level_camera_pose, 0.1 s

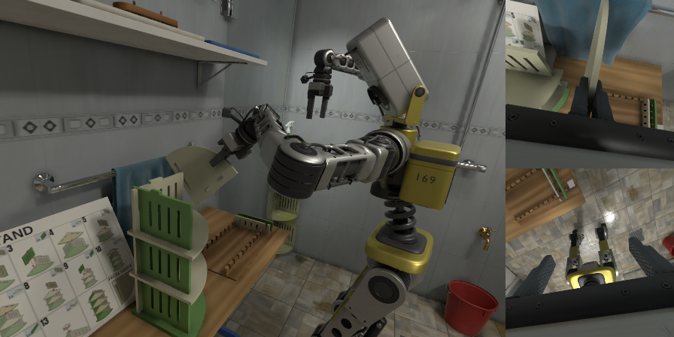R 257 81 1074, 0 100 0, 61 0 79, 110. L -94 222 791, -65 71 27, 45 7 89, 7. Base. Camera 602, 2 28 96, 100 -8 0
R564520518500600500561500579110 L476556448435571527545507589007 B500500500

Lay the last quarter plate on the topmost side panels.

L470541441413542527539521590000
